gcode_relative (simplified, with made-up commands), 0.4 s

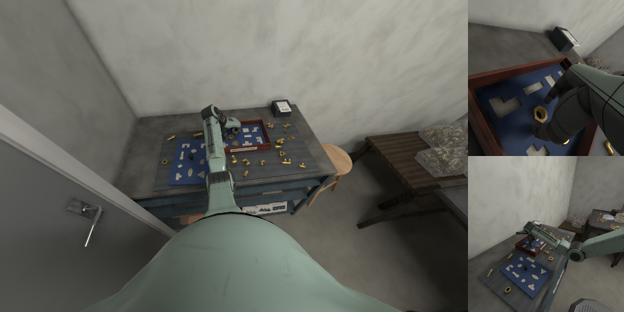R 793 -4 854, 1 -2 -100, 55 -83 2, 29, tips 19 22 148, 19 88 150, 9 53 82, -13 50 72. Base. Camera 105 -2 1544, 60 -2 -80, -3 -100 0

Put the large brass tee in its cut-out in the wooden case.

G91 G1 X-1.4 Y-13.1 Z28.0 A-0.5 B0.5 C-0.5 S50.5
M100 (thumb) -0.1 -10.4 0.0
M100 (index) -0.1 10.7 0.0
M100 (middle) -1.0 0.0 6.1
M100 (ring) 0.0 -1.1 6.4
